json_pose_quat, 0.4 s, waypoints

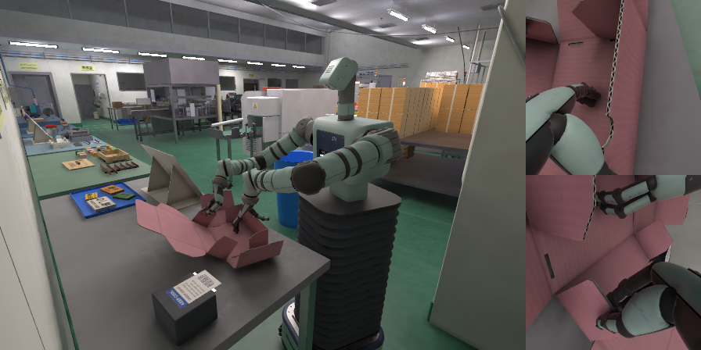R 578 -113 79, 71 -5 -70, -10 98 -17, 0, tips 12 34 105, 18 46 105, 3 45 106. L 418 3 34, -38 26 -89, -74 49 46, 81, tips 13 31 88, 18 -110 90, 4 -110 91. Base. Camera 701 859 545, -34 -89 -31, -93 36 -1
{"right": {"position": [0.578, -0.113, 0.079], "rotation": [0.382, -0.080, 0.919, -0.061], "gripper": 0.000, "thumb": [0.012, 0.034, 0.105], "index": [0.018, 0.046, 0.105], "middle": [0.003, 0.045, 0.106]}, "left": {"position": [0.418, 0.003, 0.034], "rotation": [0.109, 0.461, -0.855, -0.212], "gripper": 0.081, "thumb": [0.013, 0.031, 0.088], "index": [0.018, -0.110, 0.090], "middle": [0.004, -0.110, 0.091]}, "base": [0.000, 0.000, 0.000]}

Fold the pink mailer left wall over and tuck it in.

{"right": {"position": [0.556, -0.115, 0.073], "rotation": [0.502, -0.089, 0.859, -0.047], "thumb": [0.014, 0.047, 0.100], "index": [0.017, 0.039, 0.103], "middle": [0.004, 0.040, 0.104]}, "left": {"position": [0.417, 0.006, 0.027], "rotation": [0.119, 0.457, -0.852, -0.226], "thumb": [0.011, 0.031, 0.088], "index": [0.018, -0.110, 0.089], "middle": [0.004, -0.116, 0.090]}}
